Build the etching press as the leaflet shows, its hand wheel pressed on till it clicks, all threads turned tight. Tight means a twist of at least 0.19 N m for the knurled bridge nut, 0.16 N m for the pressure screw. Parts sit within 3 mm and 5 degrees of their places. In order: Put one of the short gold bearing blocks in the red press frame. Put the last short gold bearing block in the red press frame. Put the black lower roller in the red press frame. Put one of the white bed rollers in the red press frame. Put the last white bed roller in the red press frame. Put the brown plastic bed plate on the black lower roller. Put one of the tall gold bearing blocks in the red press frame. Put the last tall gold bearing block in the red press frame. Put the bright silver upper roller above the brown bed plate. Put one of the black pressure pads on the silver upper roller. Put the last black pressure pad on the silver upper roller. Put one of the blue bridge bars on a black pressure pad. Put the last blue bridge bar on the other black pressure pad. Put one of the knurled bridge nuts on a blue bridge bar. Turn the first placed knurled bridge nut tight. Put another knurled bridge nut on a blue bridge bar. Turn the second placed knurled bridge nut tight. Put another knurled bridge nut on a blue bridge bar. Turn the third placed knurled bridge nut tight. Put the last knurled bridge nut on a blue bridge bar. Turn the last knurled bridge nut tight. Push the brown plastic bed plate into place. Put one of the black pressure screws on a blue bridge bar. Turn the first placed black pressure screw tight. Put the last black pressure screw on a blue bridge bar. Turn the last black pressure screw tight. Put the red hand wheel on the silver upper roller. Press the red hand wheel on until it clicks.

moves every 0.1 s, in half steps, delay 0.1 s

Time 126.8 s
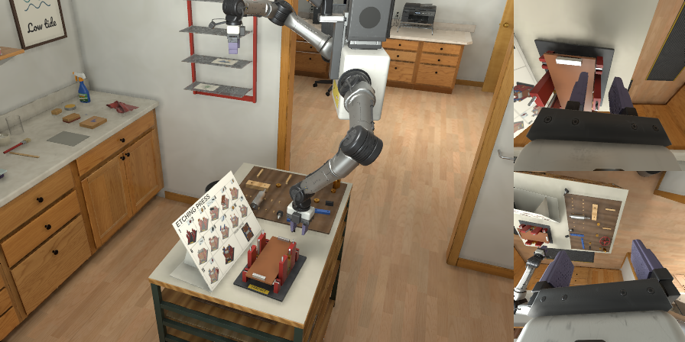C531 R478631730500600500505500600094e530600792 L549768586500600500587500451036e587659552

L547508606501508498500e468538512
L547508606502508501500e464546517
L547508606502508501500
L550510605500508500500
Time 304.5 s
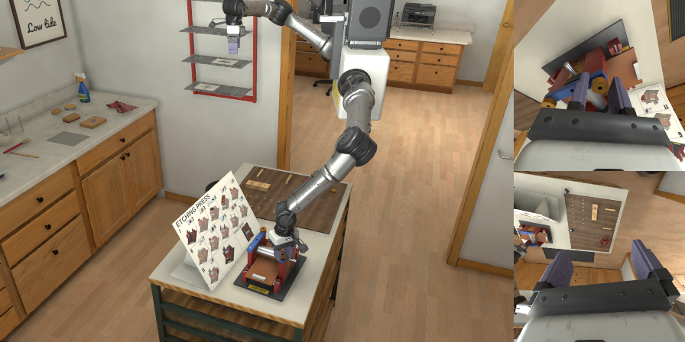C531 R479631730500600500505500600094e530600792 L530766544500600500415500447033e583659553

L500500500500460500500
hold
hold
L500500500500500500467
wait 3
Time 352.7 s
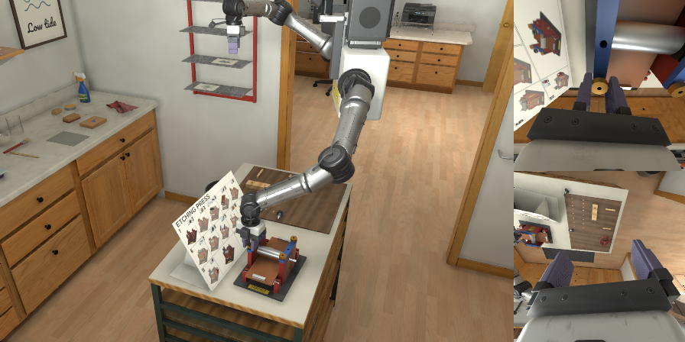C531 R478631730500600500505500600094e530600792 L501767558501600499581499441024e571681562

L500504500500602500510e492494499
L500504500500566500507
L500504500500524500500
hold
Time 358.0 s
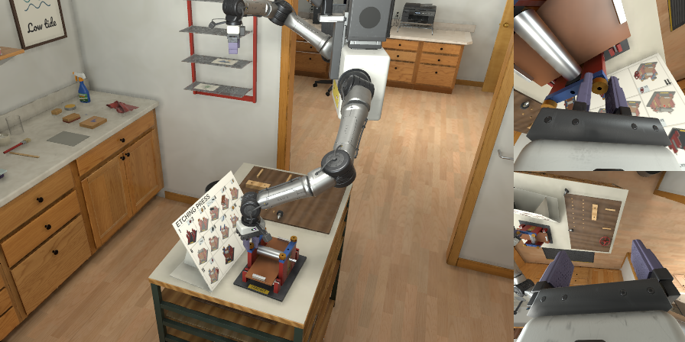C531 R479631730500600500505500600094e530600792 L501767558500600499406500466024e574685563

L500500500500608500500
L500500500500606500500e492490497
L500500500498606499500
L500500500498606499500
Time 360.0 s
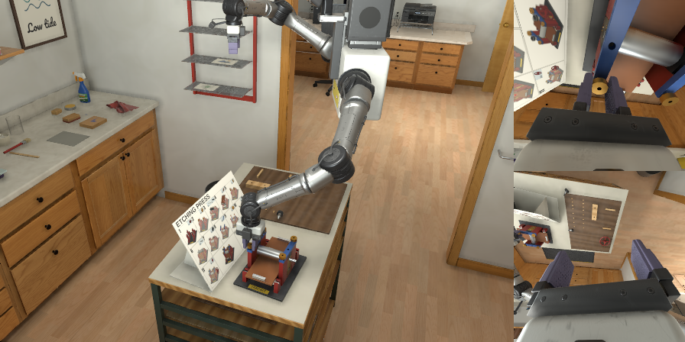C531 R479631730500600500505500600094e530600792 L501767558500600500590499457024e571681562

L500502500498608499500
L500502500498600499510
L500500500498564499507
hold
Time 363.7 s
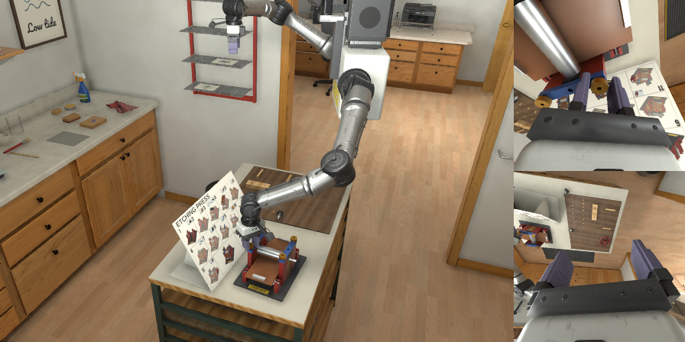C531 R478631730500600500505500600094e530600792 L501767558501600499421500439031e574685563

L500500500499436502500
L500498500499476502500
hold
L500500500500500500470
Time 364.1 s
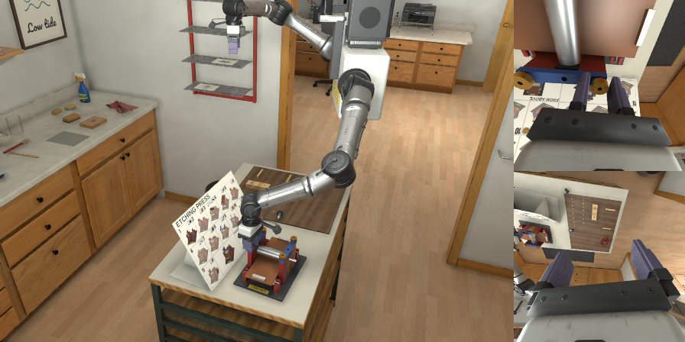C531 R479631730500600500505500600094e530600792 L501767558500600499450499414031e574686563

hold
hold
hold
L500500500
hold
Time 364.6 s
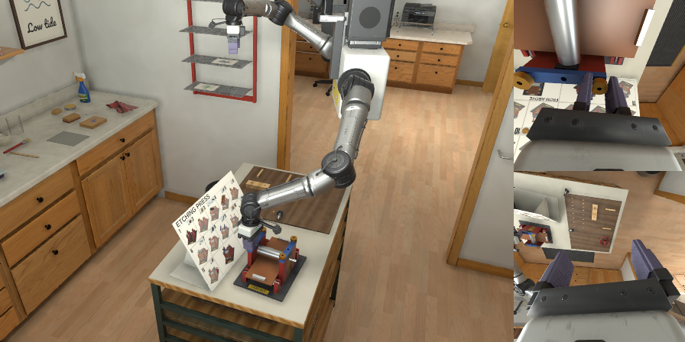C531 R478631730500600500505500600094e530600792 L501767558500600499450499414024e574686563

L500500500500508500500
L500500500500544500500
L500500500501584498500
L500500500501604498500
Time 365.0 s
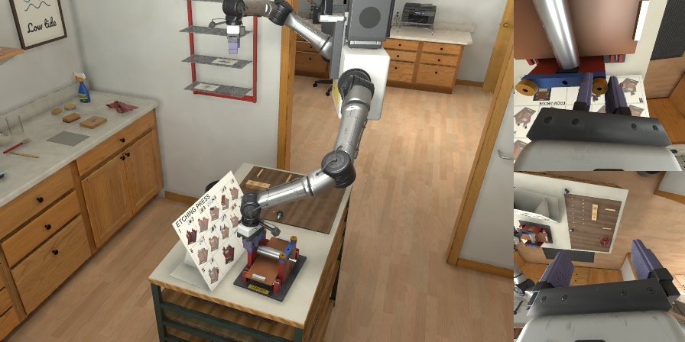C531 R479631730500600500505500600094e530600792 L501767558500600499432499426023e574686563

L500502500501606498500
L500502500501606498500
L500502500501606498500e492490497
L500502500499606497500
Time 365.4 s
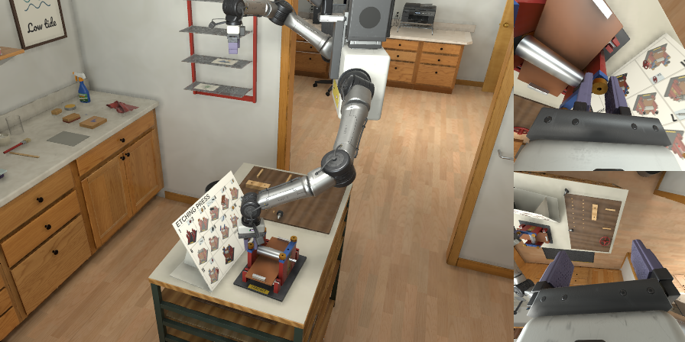C531 R479631730500600500505500600094e530600792 L501767558500600499400500495023e574685563

L500502500498608499500
L500502500498608499500
L500502500499606497500
L500502500499606497500
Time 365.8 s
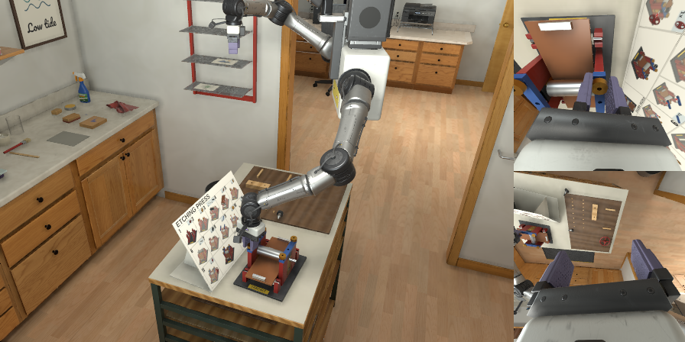C531 R478631730500600500505500600094e530600792 L501767558500600499426500567023e573683562

L500502500498608499500
L500502500498608499500
L500502500498606499500
L500502500498606499500
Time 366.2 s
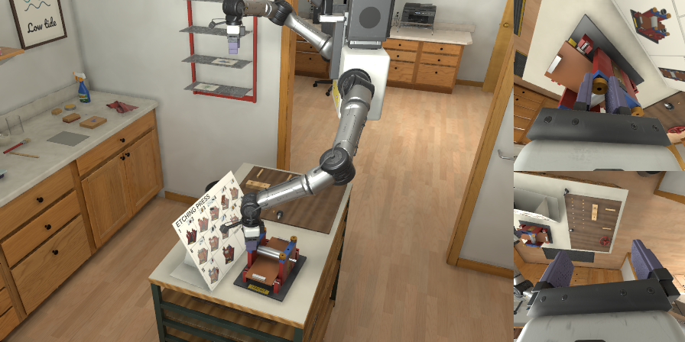C531 R478631730500600500505500600094e530600792 L501767558500600500495500600023e573683562

L500502500498608499500
L500502500498608499500e496490499
L500502500498608499500
L500502500498606499500
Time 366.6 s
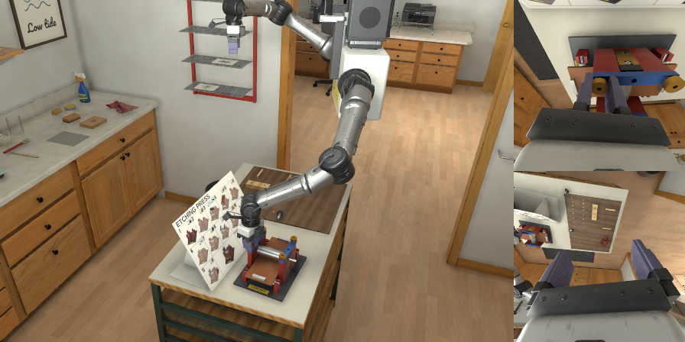C531 R478631730500600500505500600094e530600792 L501767558500600500567500574023e572682562

L500502500498606499500
L500502500498608499500
L500502500498608499500
L500502500498606499500
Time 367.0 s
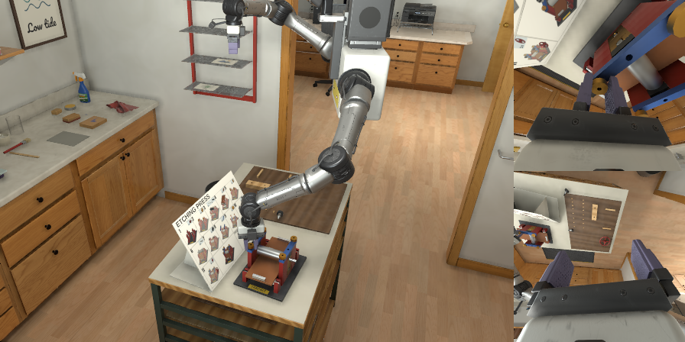C531 R478631730500600500505500600094e530600792 L501767558501600500600499504023e571681562

L500502500498606499500
L500502500498608499500
L500502500498608499500
L500502500498608499500
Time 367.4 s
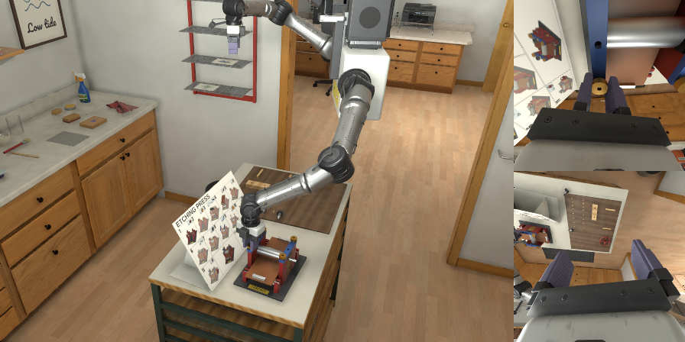C531 R479631730500600500505500600094e530600792 L501767558501600500574499433023e571681562

L500502500498600499510
L500502500498562499507
L500502500498524499500
hold
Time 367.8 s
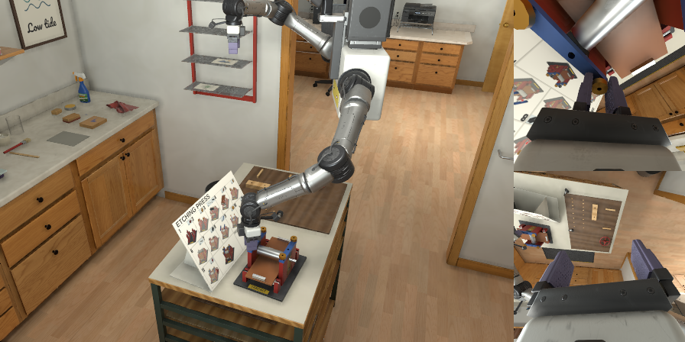C531 R478631730500600500505500600094e530600792 L501767558501600499526499403023e571680562

hold
L498500499500498500500
hold
hold
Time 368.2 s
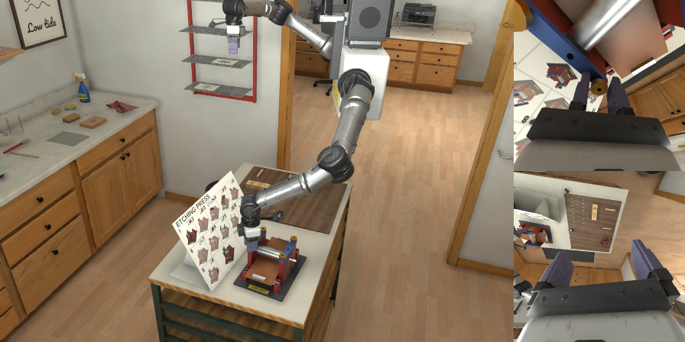C531 R479631730500600500505500600094e530600792 L501768558501600499525499403030e571681562

hold
L499498502500456500500e498494499
L499498502500412500500
L500500500499394502500
L503502499499394502500
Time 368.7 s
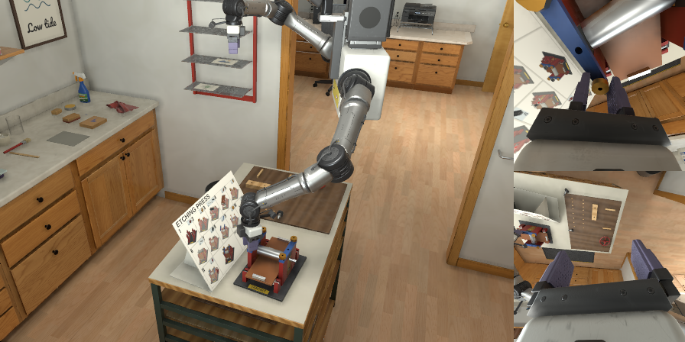C531 R478631730500600500505500600094e530600792 L500767558501600499554499416030e570680562

L502500501500394500500
L500500500500394500500
L500502500500394500500
L500500500500392500500
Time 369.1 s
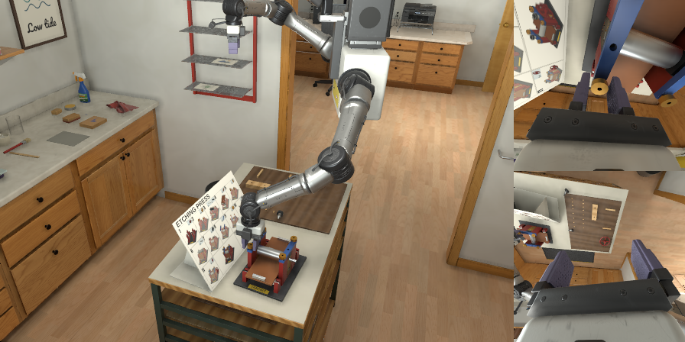C531 R478631730500600500505500600094e530600792 L501767558501600499597499477030e571681562

L500500500500392500500e498498499
L500500500499394502500
L500498500499394502500
L500500500500392500500
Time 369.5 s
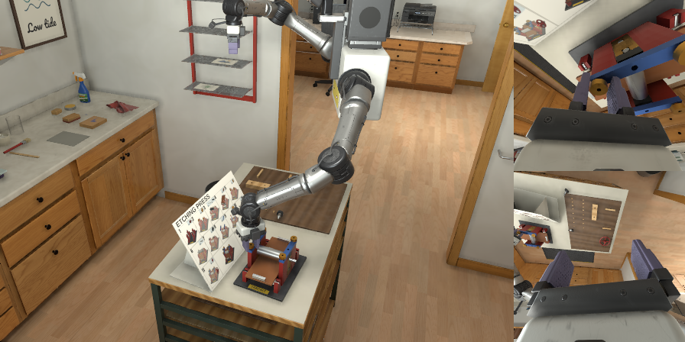C531 R478631731500600500505500600094e530600792 L501768558501600499585500553030e571681562

L500502500500392500500
L500500500500392500500
L500500500499394502500
L498500499499394502500
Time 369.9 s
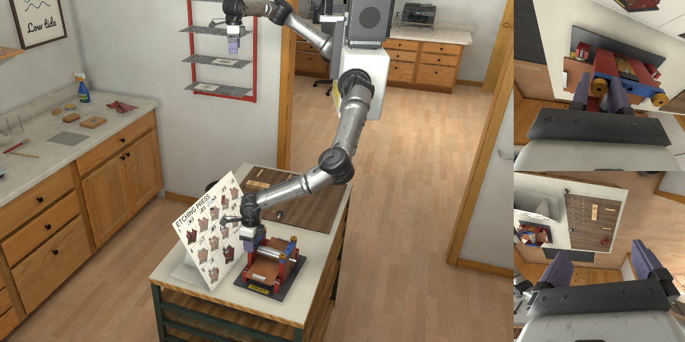C531 R479631730500600500505500600094e530600792 L501768558501600499522501598030e572683562

L500500500500392500500
L502500501500394500500e500500500
L500500500499394502500
L498498499499392502500
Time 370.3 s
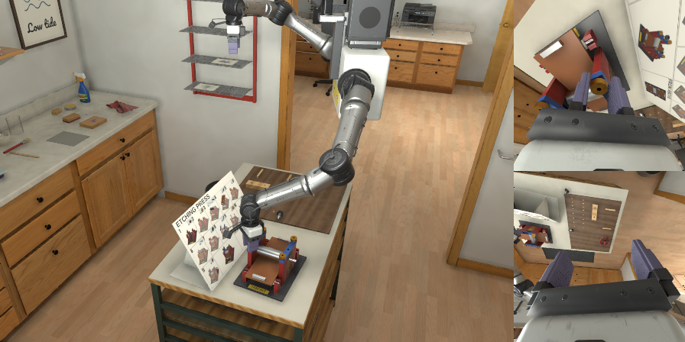C531 R479631730500600500505500600094e530600792 L501768558501600499447501585030e572684563

L500500500502394501500
L500500500502394501500
L502502501499392502500
L500500500499392502500
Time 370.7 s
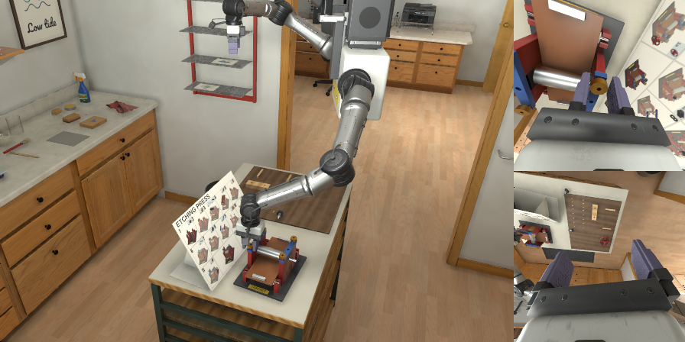C531 R479631730500600500505500600094e530600792 L500767558501600500403501523030e573685563

L500500500500394500500e500500500
L500500500500394500500
L500500500500394500500
L502500501500400500500
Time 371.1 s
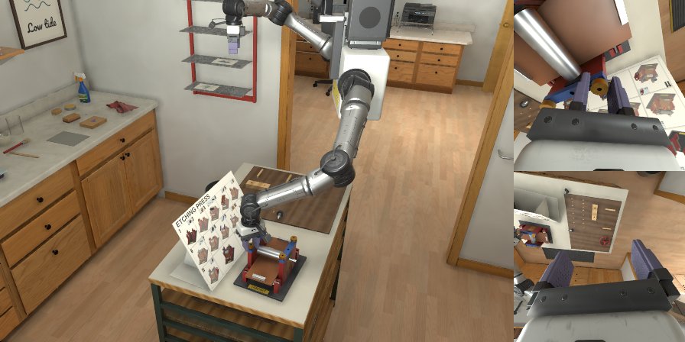C531 R478631731500600500505500600094e530600792 L500767558501600499415500447030e573685563

L500500500500436500500
L498500499499476502500
hold
L500500500500500500470
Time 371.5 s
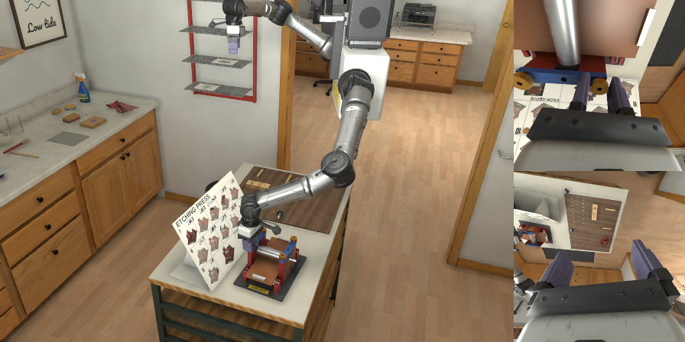C531 R478631730500600500505500600094e530600792 L500768558501600499449500414030e574687564

hold
hold
hold
hold
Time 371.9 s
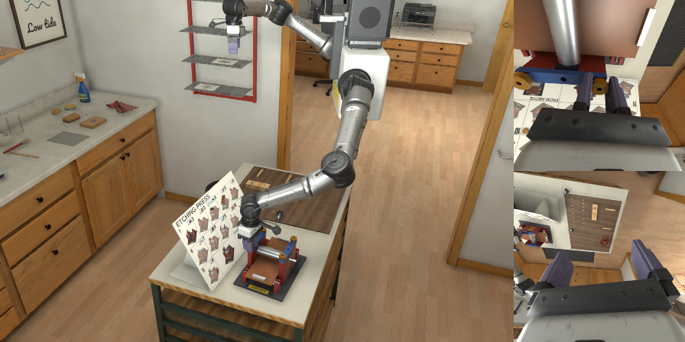C531 R478631730500600500505500600094e530600792 L500768558501600499450500414024e574687564

hold
L500500500500508500500
L500500500500544500500
L500500500500582500500
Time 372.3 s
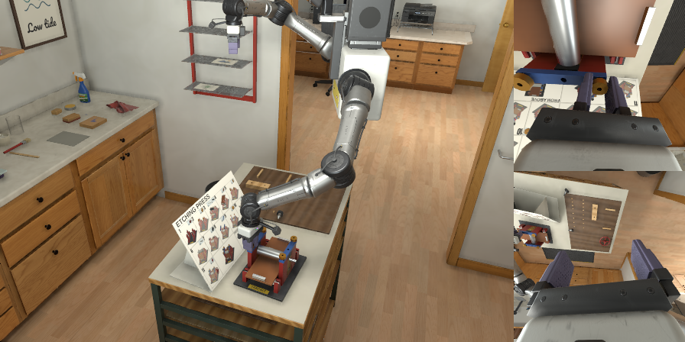C531 R479631730500600500505500600094e530600792 L500768558501600499445500417023e574687564

L500500500500602500500
L500500500500606500500
L500500500498608499500
L500500500499608497500
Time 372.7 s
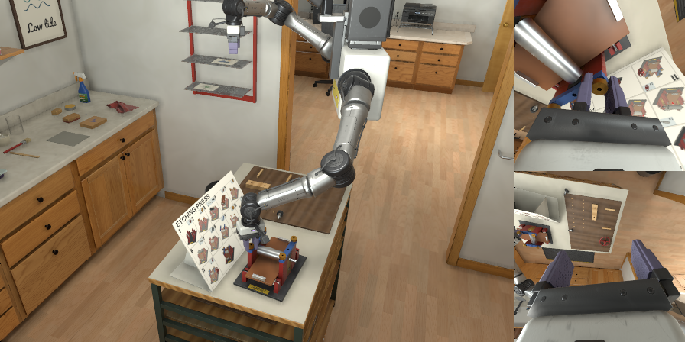C531 R479631730500600500505500600094e530600792 L501768558500600500403500476023e574686563

L500500500499608497500e492488497
L500500500501606498500
L500500500501606498500
L500500500499606497500
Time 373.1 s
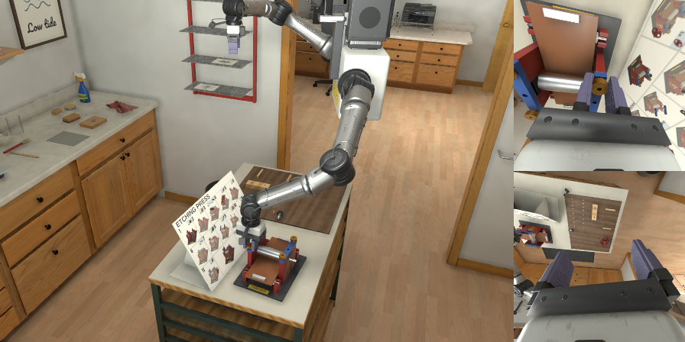C531 R479631730500600500505500600094e530600792 L501768558500600499414500552023e573684563

L500500500499606497500
L500500500499608497500
L500500500499608497500
L500500500499606497500
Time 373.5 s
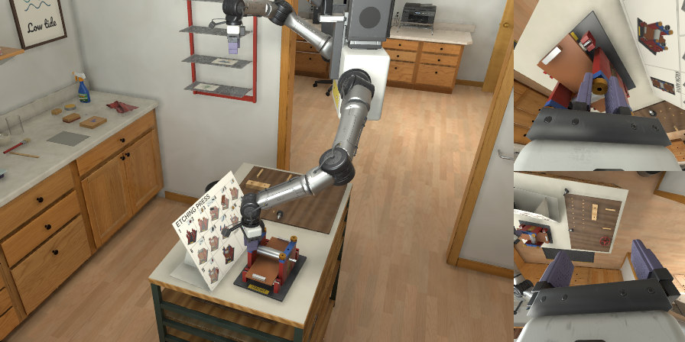C531 R479631730500600500505500600094e530600792 L501768558501600500476501597023e572683562

L500500500500606500500
L500500500500608500500
L499500502500608500500
L499500502500608500500
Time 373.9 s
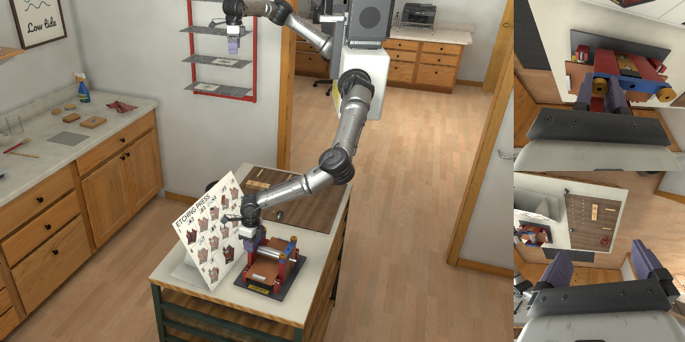C531 R479631730500600500505500600094e530600792 L501768558501600499552500586023e572683562

L499500502499606497500e494492500
L499500502499606497500
L499500502501608498500
L499500502501608498500
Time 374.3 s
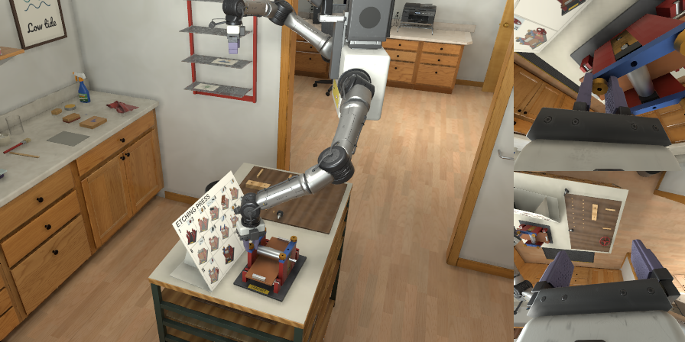C531 R479631730500600500505500600094e530600792 L501768557501600499597500524023e571681562

L499500502501608498500
L499500502501606498500
L499500502501606498500
L499500502501608498500
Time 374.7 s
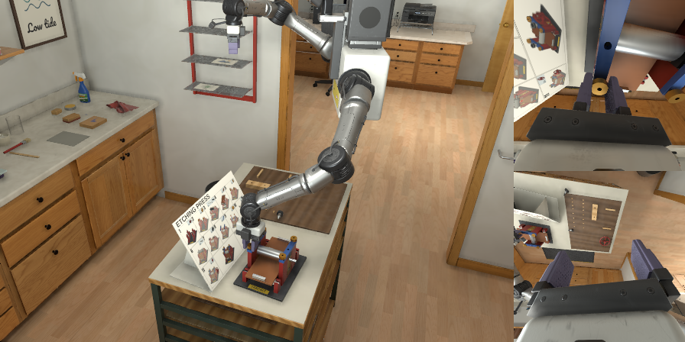C531 R479631730500600500505500600094e530600792 L501768558500600499586499449023e571681562

L500500500499608497500
L500500500499600497510
L500500500500562500507
L500500500500524500500
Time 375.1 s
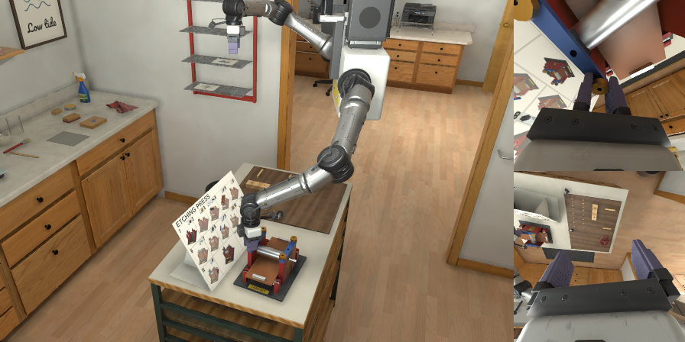C531 R479631730500600500505500600094e530600792 L500768558500600499529499404024e571681562

hold
hold
hold
L500500500500456500500e496496499
L500500500500412500500
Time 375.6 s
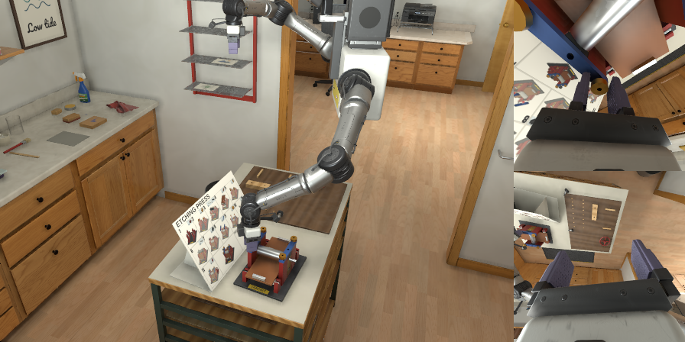C531 R479631730500600500505500600094e530600792 L500768558500600499525499403030e571681562

L500500500500394500500
L502502501500392500500
L502500501500392500500
L500500500500394500500
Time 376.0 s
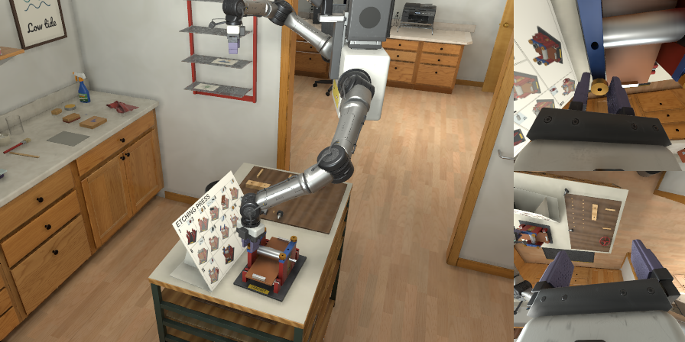C531 R479631730500600500505500600094e530600792 L501768558501600499582499442030e571681562

L500500500500394500500
L499502502500392500500
L500500500502394501500e500498500
L500500500502394501500
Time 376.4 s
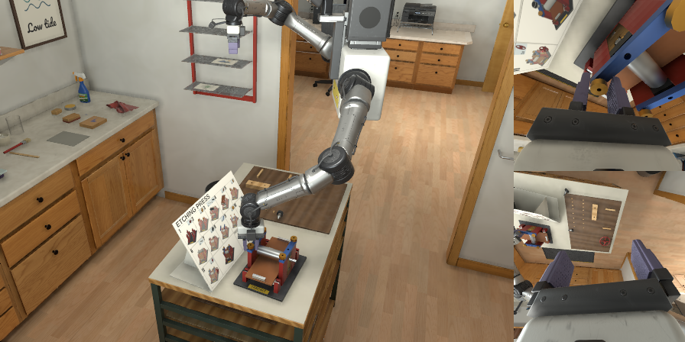C531 R479631730500600500505500600094e530600792 L501768558501600500599499517030e571682562

L501498498500394500500
L499500502500392500500
L500500500500392500500
L500500500500394500500
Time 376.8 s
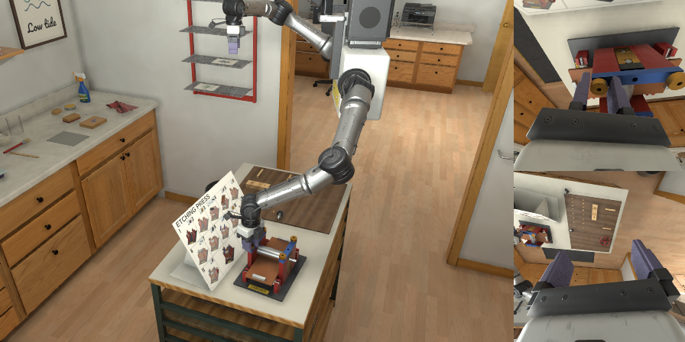C531 R479631730500600500505500600094e530600792 L501768558500600500558500582030e572682562

L500500500500394500500
L500500500500394500500
L500500500500394500500e498498499
L500500500500394500500
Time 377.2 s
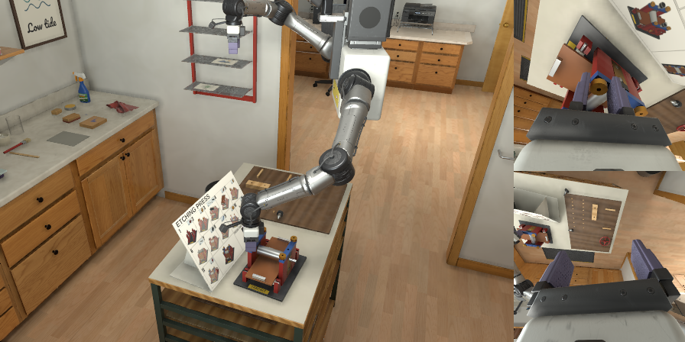C531 R478631730500600500505500600094e530600792 L501768558500600500483500599030e572683563

L498498499499392502500
L502502501502392501500
L500500500502394501500
L501500498500394500500
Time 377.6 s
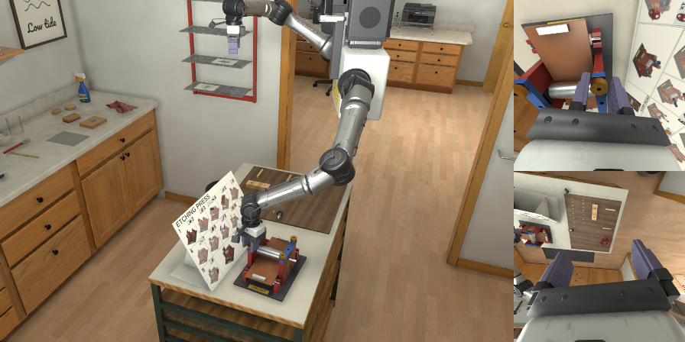C531 R479631731500600500505500600094e530600792 L501768558500600500418500558030e573684563

L500500500500392500500
L500500500500392500500
L500500500500394500500
L500500500499394502500e502502501
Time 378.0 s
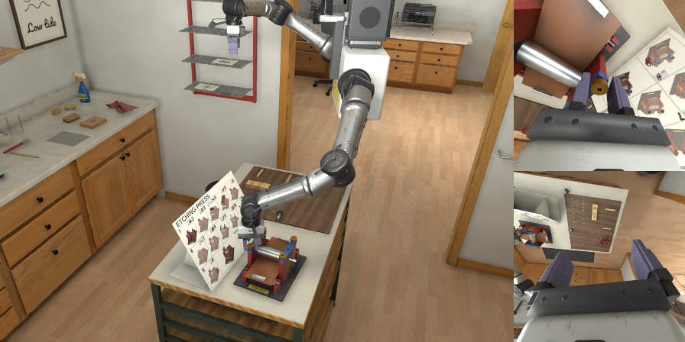C531 R479631730500600500505500600094e530600792 L501768558500600500401500483030e573685563

L502500501500394500500
L498498499500400500500
L500502500500436500500
hold
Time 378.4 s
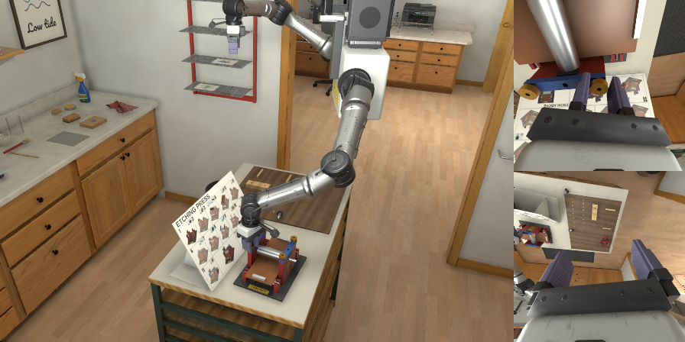C531 R478631730500600500505500600094e530600792 L500768558500600499441500419030e574686564

hold
L500498500500500500470
hold
hold
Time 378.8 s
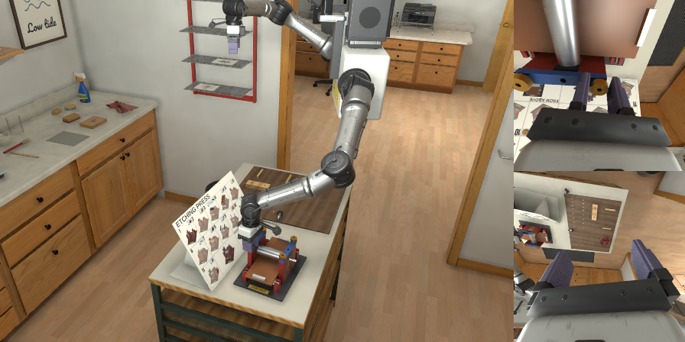C531 R478631730500600500505500600094e530600792 L501768558500600499449499414030e574687564

hold
hold
hold
L500500500500508500500
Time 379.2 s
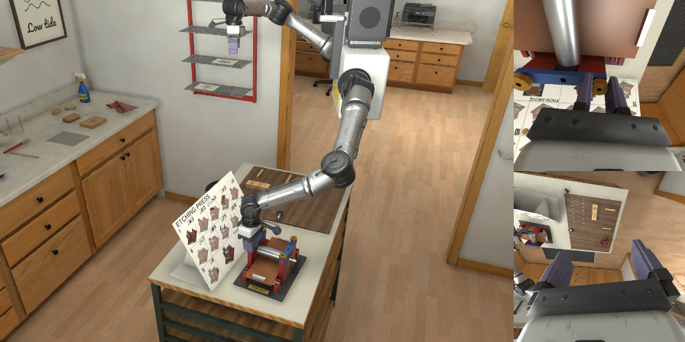C531 R478631730500600500505500600094e530600792 L501768558500600499449499414024e574687564

L500500500500544500500
L500500500500584500500
L500500500500604500500
L500500500500608500500
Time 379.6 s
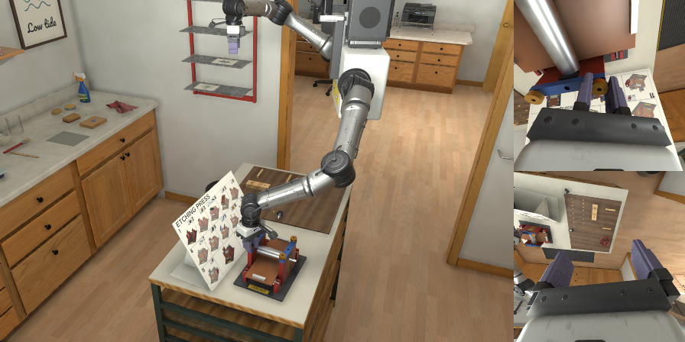C531 R478631730500600500505500600094e530600792 L501768558500600499419500441023e574686564

L499500502500610500500e495488496
L499500502500610500500
L499502502500610500500
L500502500498610499500
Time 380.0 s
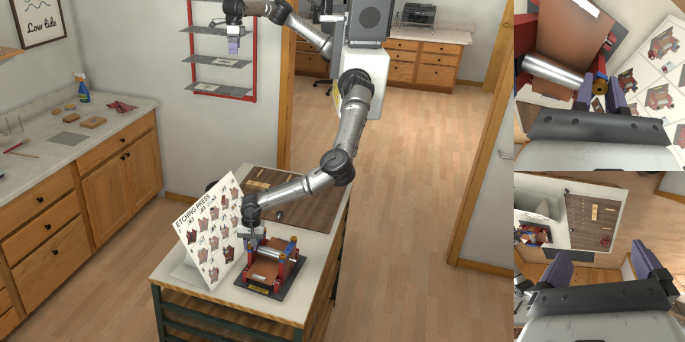C531 R478631730500600500505500600094e530600792 L501768558500600500401500517023e573684563

L500502500498608499500
L500502500500608500500
L499502502500610500500
L499502502498610499500
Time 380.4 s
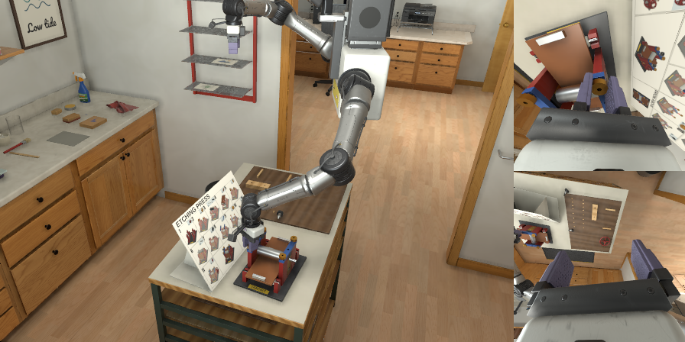C531 R478631730500600500505500600094e530600792 L501768558500600500443500582023e573684563

L500502500498610499500
L500502500498610499500
L500502500500608500500
L500502500498608499500e494490498
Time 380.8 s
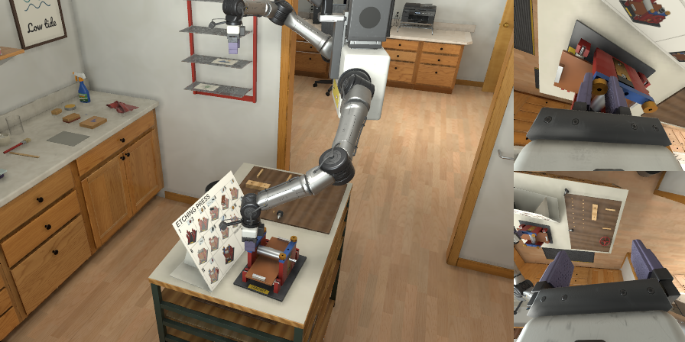C531 R479631730500600500505500600094e530600792 L501768558500600501521499598023e572683563

L500502500498610499500
L500502500498610499500
L500502500500610500500
L500502500500610500500
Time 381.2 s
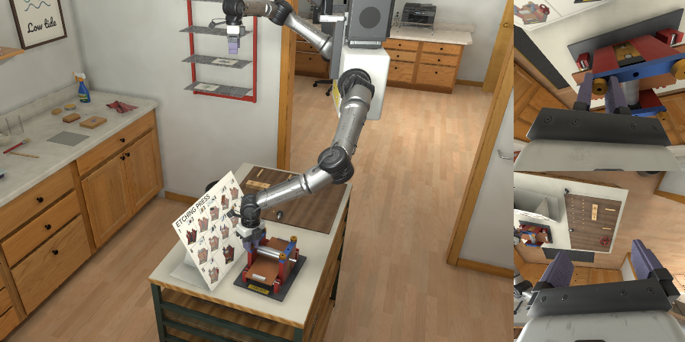C531 R479631730500600500505500600094e530600792 L501768558501600500584499554023e571682562

L500502500498610499500
L500502500498612499500
L500502500500614500500
L500500500500606500500
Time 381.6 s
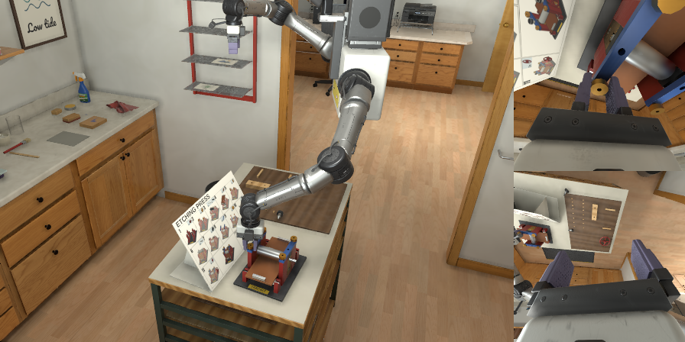C531 R479631730500600500505500600094e530600792 L501768558501600500598499478026e571681562

L500500500500568500500
hold
hold
hold
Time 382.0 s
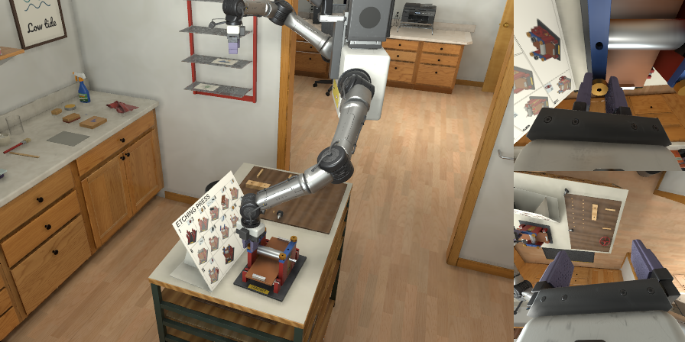C531 R479631730500600500505500600094e530600792 L501768558501600499582499442024e571681562

L500500500500502500511
hold
hold
hold
hold
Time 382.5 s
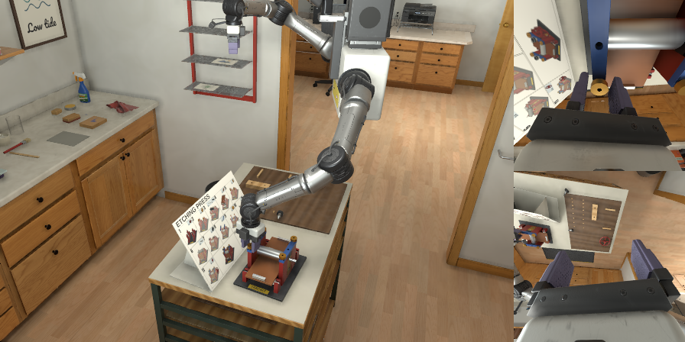C531 R479631730500600500505500600094e530600792 L501768558501600499581499442035e571681562

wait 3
L500484500
L500470500
L498462499
L500464500500492500500
